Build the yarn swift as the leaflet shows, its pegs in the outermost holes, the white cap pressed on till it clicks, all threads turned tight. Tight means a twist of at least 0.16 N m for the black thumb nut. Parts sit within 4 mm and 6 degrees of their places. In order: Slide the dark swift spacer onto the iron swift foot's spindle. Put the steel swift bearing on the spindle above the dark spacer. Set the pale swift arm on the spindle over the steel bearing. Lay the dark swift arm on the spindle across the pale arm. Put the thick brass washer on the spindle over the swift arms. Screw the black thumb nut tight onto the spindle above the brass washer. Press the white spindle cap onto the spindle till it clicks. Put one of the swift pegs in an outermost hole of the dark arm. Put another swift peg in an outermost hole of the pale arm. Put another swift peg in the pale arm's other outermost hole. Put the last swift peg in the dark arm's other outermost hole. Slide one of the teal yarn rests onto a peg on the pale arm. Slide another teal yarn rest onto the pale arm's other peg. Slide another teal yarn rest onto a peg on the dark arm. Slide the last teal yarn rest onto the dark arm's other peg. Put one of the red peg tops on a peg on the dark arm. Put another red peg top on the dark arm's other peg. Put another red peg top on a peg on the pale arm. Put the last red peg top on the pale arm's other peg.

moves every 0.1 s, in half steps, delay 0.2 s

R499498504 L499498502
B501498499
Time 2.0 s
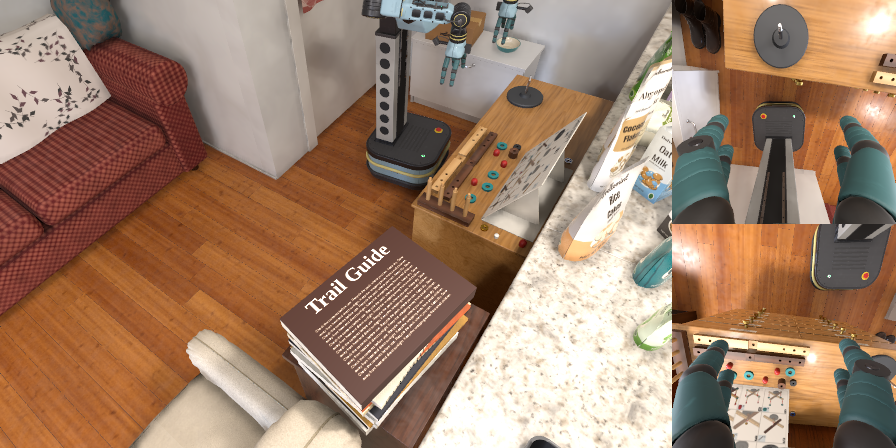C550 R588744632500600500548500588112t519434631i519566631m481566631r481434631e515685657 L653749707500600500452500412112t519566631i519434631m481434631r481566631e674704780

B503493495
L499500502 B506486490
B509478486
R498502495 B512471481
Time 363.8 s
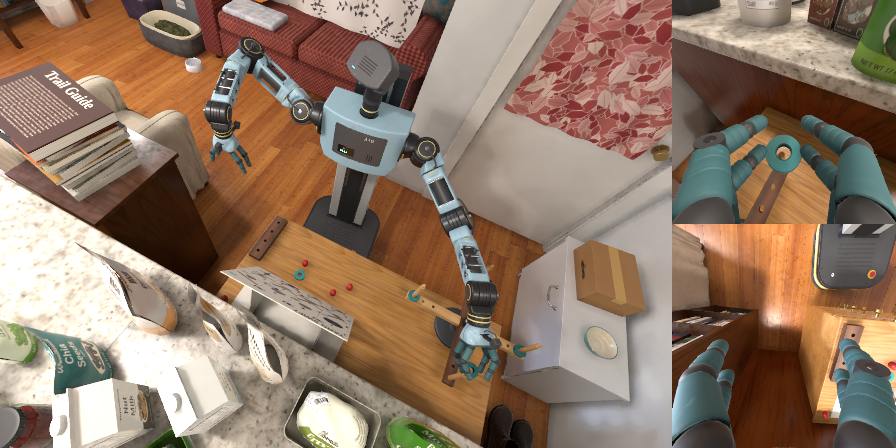C557 R425723459500600500594500465112t519434631i519566631m481566631r481434631e439663535 L622722282501556417400500499034t519525631i519475631m481474631r481526631e630713400

hold
hold
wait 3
L502512497504500500500m500511497r500490497
L503524490506500501500
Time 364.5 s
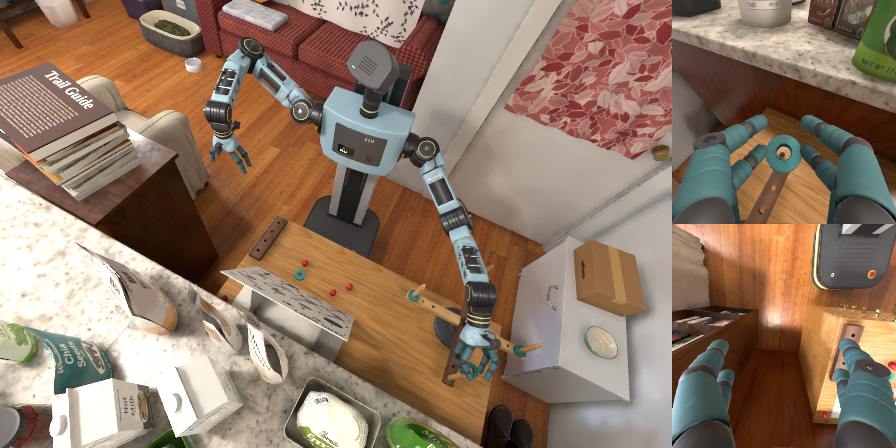C557 R425723459500600500594500465112t519434631i519566631m481566631r481434631e439663535 L622722282501556417400500498034t519525631i519475631m481474631r481526631e630713400

L503526490506500501500
L502520497
L502514501
L503512504
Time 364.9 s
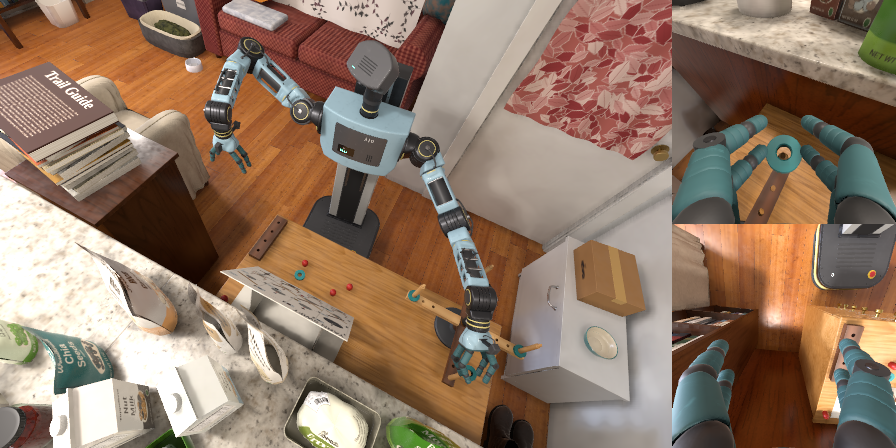C557 R425723459500600500594500465112t519434631i519566631m481566631r481434631e439663535 L622727280501559419400500499034t519525631i519475631m481474631r481526631e627712399

L501512503
L501512503r500489498
L502512501
L502512501m500511497r500489497
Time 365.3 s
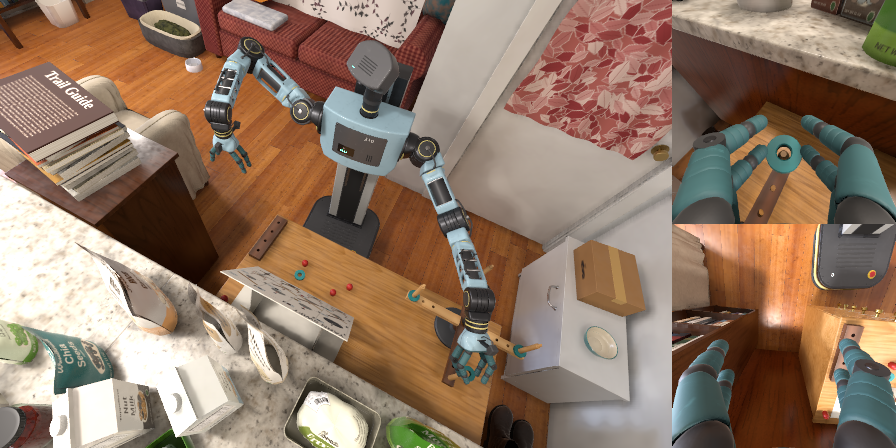C557 R425723459500600500594500465112t519434631i519566631m481566631r481434631e439663535 L622729280501559419400500498034t519525631i519475631m481474631r481526631e627713399

L501512503r500488497
L501512503
L501510503
L501512503
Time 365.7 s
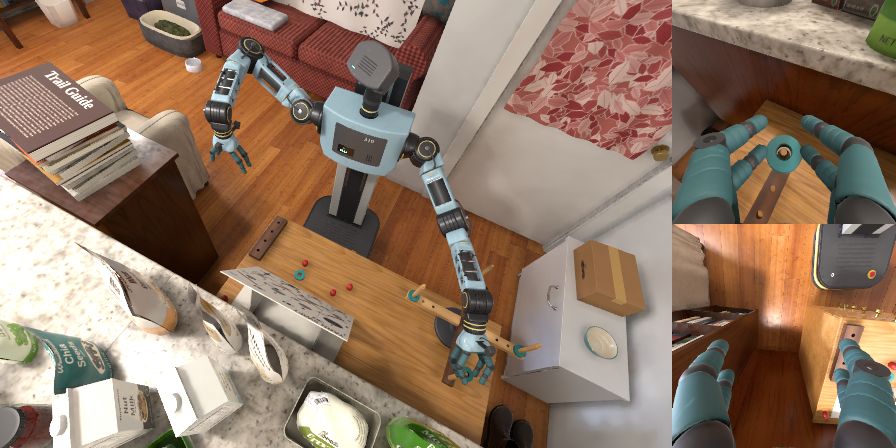C557 R425723459500600500594500465112t519434631i519566631m481566631r481434631e439663535 L623731280501559419400500498034t519525631i519475631m481474631r481526631e627714400

L501520503m500512498
L502532501
L502550501r500488497
L502564501m500512497r500487497e496514503
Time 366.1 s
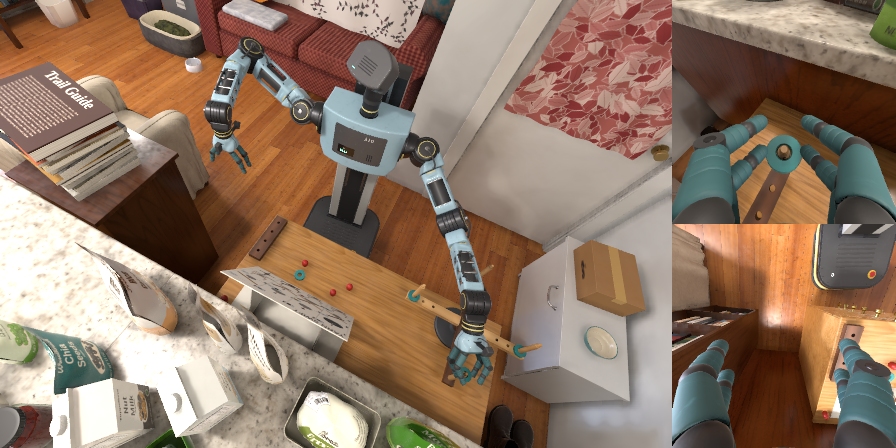C557 R425723459500600500594500465112t519434631i519566631m481566631r481434631e439663535 L623735280501559419400500498034t519525631i519475631m481474631r481526631e627715400

L501572503
L503574504
L501566503
L501554503
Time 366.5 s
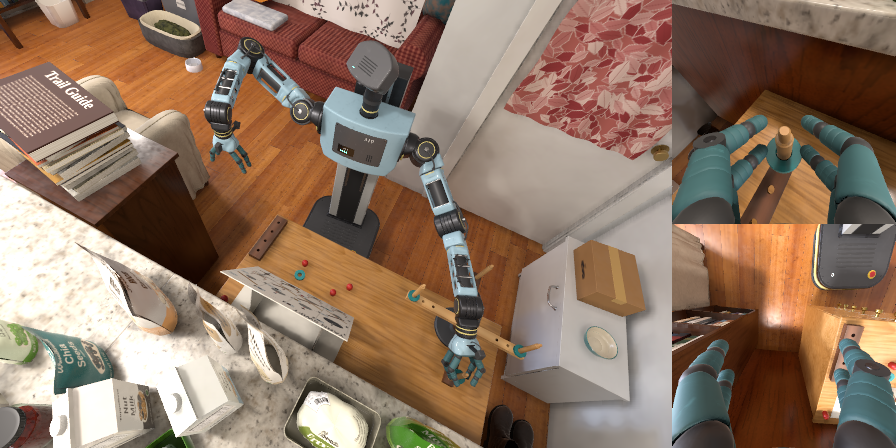C557 R425723459500600500594500465112t519434631i519566631m481566631r481434631e439664535 L623748280501559419400500498034t519525631i519475631m481474632r481526631e626718401

L501536503m500512496
L501522503
L501510503
Lr500486497
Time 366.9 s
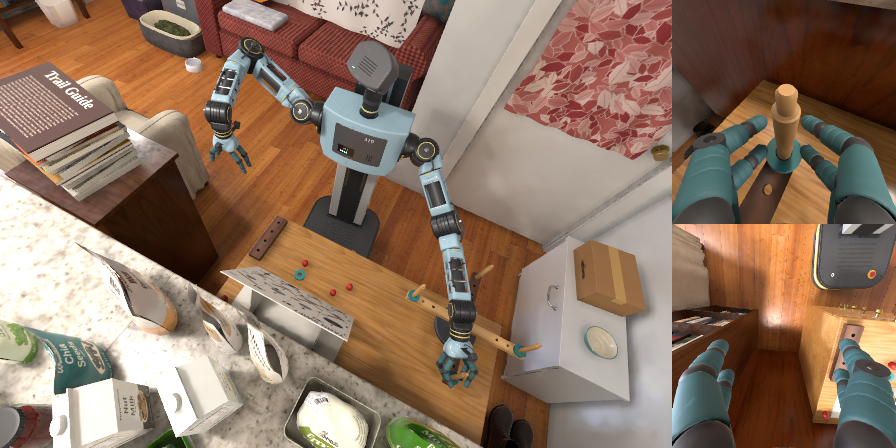C557 R425723459500600500594500465112t519434631i519566631m481566631r481434631e439664535 L623756280501559419400500499034t519525631i519475631m481474631r481526631e624720401

Lm500513497
hold
Lr500486496
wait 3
Lm500514496
hold
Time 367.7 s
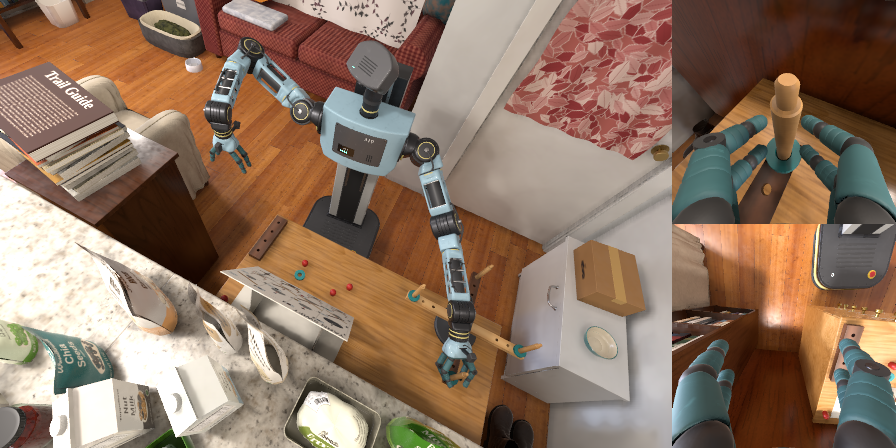C557 R425723459500600500594500465112t519434631i519566631m481566631r481434631e439664535 L623756280501559419400500498034t519525631i519475631m481474631r481526631e624720401

hold
Lt500509500i500490500m500504498r500496498
Lm500503498r500498498
Lm500501498r500499498
Lm500500499r500500499
Li500499500m500499500r500502499
Lm500498500r500503500
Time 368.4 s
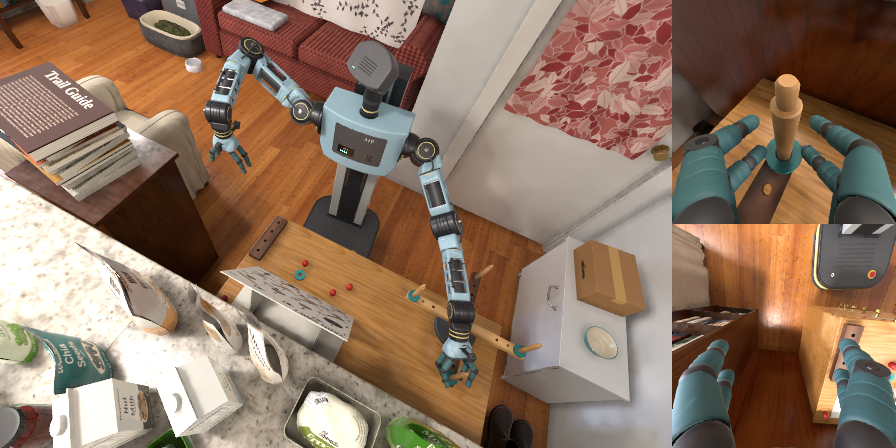C557 R425723459500600500594500465112t519434631i519566631m481566631r481434631e439664535 L623756280501559419400500498052t519534631i519466631m481473630r481527630e624720401

Lm500497500r500504500
Lm500495501r500505501
Lm500495501r500505501
Lm500496501
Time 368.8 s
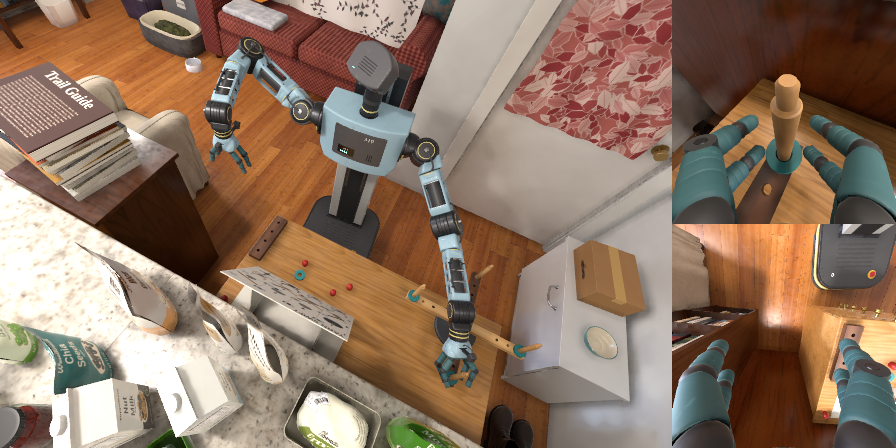C557 R425723459500600500594500465112t519434631i519566631m481566631r481434631e439664535 L623756280501559419400500498052t519534631i519466631m481470630r481531630e624720401

hold
hold
L501474507t500497500i500504500m500504500r500496500
L500448512t500494499i500509499m500510499r500490499
L500420521t500497500i500504500m500504500r500496500
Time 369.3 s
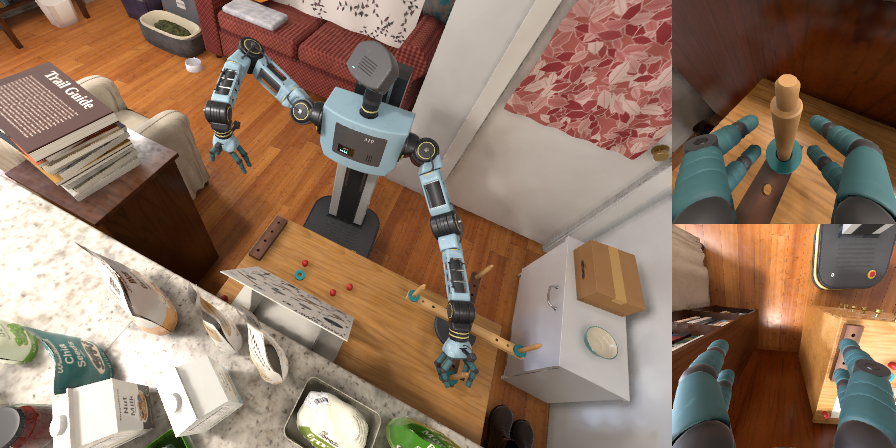C557 R425723459500600500594500465112t519434631i519566631m481566631r481434631e439664535 L623756280501559419400500498052t519534631i519466631m481466631r481534631e624720401

L497404530t500501500i500498500m500498500r500502500
L492396546e555490524
L488394562i500497500
L483400575
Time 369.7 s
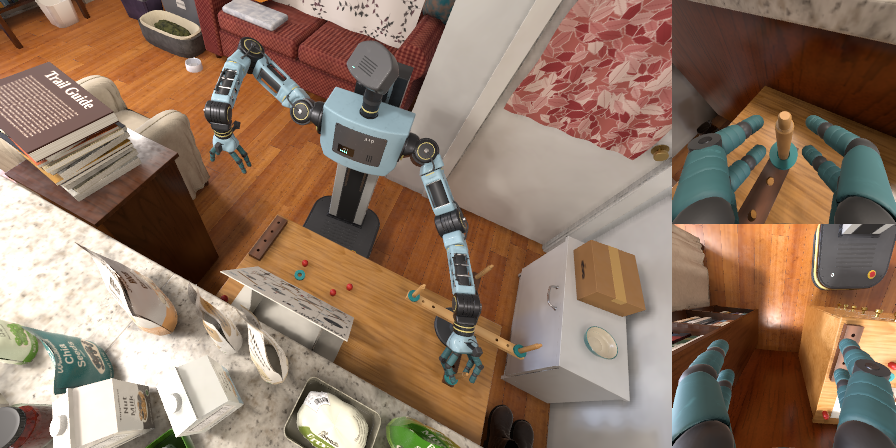C557 R425723459500600500594500465112t519434631i519566631m481566631r481434631e439664535 L623742284501559419400500498045t519531631i519469631m481470631r481530631e632719404

L475406585
L468414590
L461422595
L453434597
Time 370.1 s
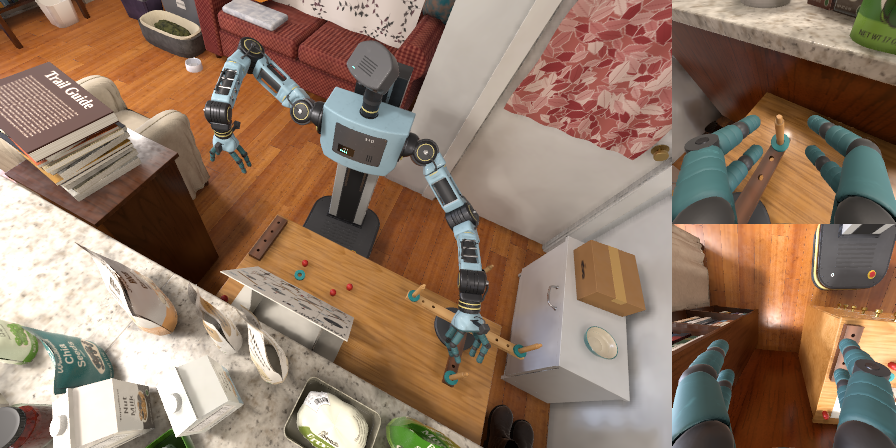C557 R425723459500600500594500465112t519434631i519566631m481566631r481434631e439664535 L619724297502558419400500498048t519532631i519468631m481468631r481532631e643718411

L444442600e531482522
L434452598e520486513
L427460597e509490505
L418470594502506501500
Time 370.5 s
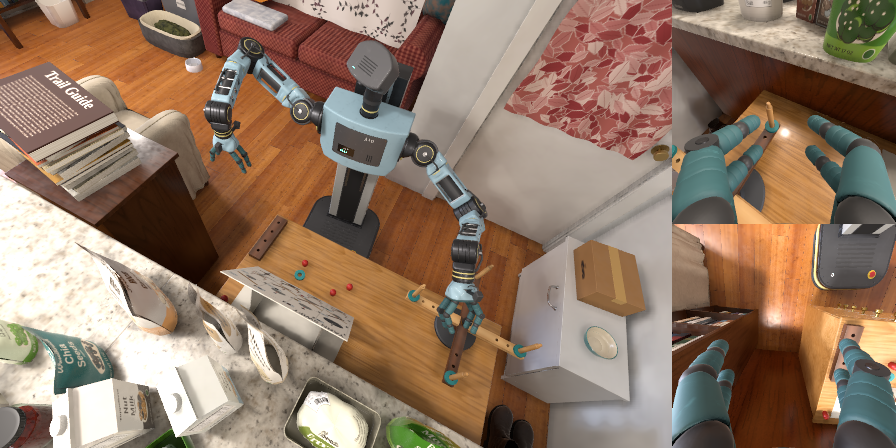C557 R425723459500600500594500465112t519434631i519566631m481566631r481434631e439664535 L611712315502558419400500498048t519532631i519468631m481468631r481532631e650715416

L413480591502512501500
L407490585502518501500
L402498581500522500500
L397506573500526500500e478516486
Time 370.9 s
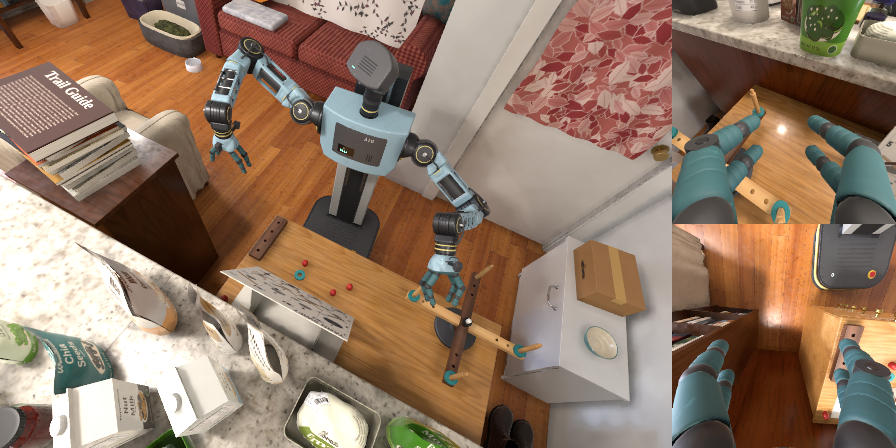C557 R425723459500600500594500465112t519434631i519566631m481566631r481434631e439664535 L596707332498558419400500502048t519532631i519468631m481468631r481532631e649715415

L394514567499528502500
L391520560499528502500
L389526555499530502500
L389532550499530502500
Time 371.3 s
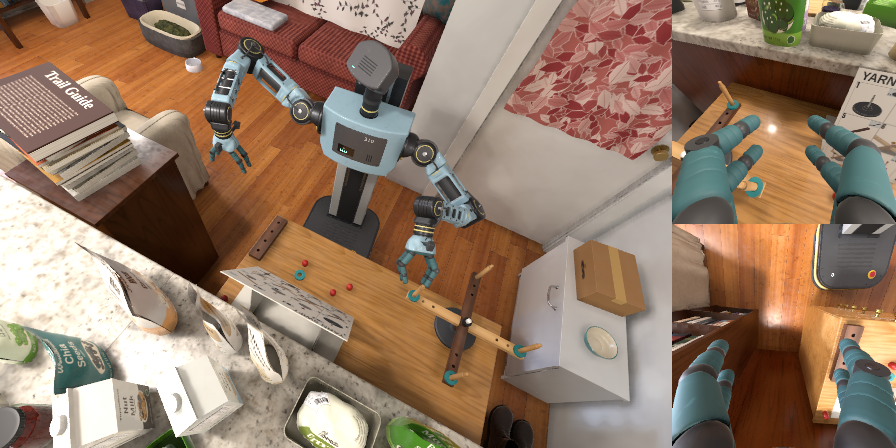C557 R425723459500600500594500465112t519434631i519566631m481566631r481434631e439664535 L578709345486557419402501517048t519532631i519468631m481468631r481532631e644719413

L389538548499528502500e449530481
L389542543499528502500
L389546539499528502500
L391550535499526502500
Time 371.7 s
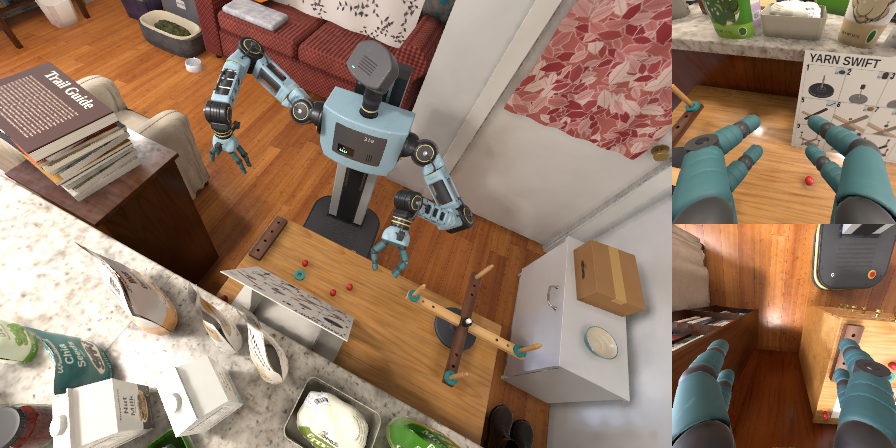C557 R425723459500600500594500465112t519434631i519566631m481566631r481434631e439664535 L557715354472557423406501534048t519532631i519468631m481468631r481532631e635725409

L392554534499520502500
L393558532499512502500e429534492
L394562530e422532496
L396566527e419530501
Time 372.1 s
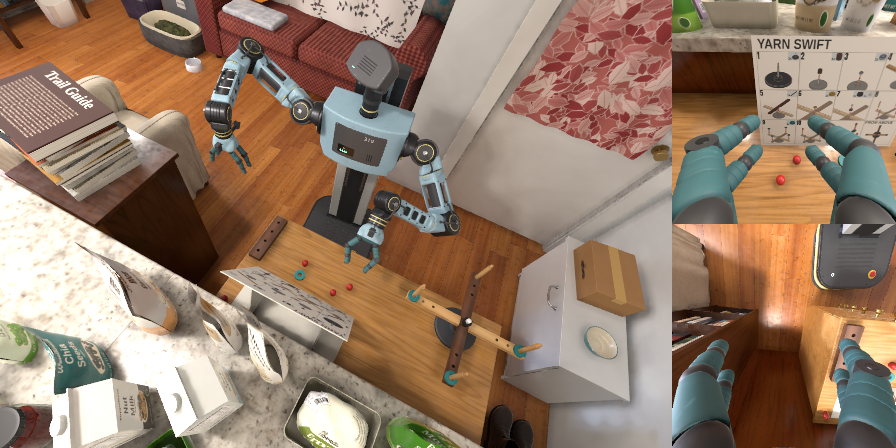C557 R425723459500600500594500465112t519434631i519566631m481566631r481434631e439664535 L537725361462556427412500547048t519532631i519468631m481468631r481532631e622732408

L399572526e420532508
L403578526e424530513
L407582526
L415588526
